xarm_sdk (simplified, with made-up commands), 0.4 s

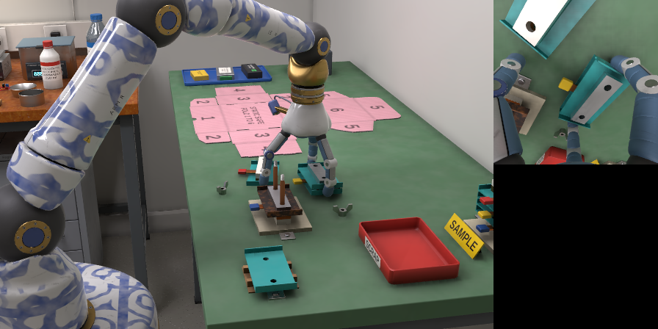R 520 252 873, -2 0 -100, 100 0 -2, 119, tips 0 -77 147, 55 25 149, -59 28 148. Base. Camera 253 -830 1362, 13 91 -38, 99 -15 -2
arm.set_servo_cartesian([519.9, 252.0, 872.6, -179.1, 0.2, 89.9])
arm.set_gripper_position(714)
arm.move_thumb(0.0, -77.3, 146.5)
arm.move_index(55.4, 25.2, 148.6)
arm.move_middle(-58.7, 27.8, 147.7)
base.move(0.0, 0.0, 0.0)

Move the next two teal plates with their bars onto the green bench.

arm.set_servo_cartesian([520.1, 252.1, 865.3, -179.6, 0.0, 89.9])
arm.set_gripper_position(627)
arm.move_thumb(0.0, -77.2, 146.6)
arm.move_index(33.7, 21.1, 148.6)
arm.move_middle(-37.8, 23.8, 148.6)
base.move(0.1, 0.0, 0.0)
